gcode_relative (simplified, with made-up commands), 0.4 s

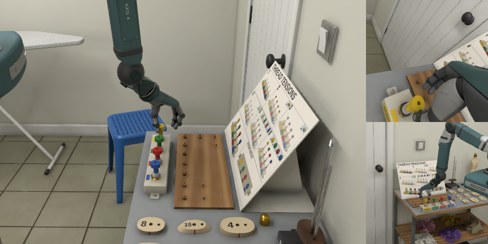R 524 140 79, 0 0 -100, 96 26 0, 43, tips 11 16 125, 21 74 125, 4 74 125. Camera 329 -836 615, 22 86 -46, 97 -25 0

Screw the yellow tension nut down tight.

G91 G1 X-3.6 Y9.7 Z-0.2 A-0.2 B0.2 C1.1 S29.5
M100 (thumb) 2.0 1.9 -1.2
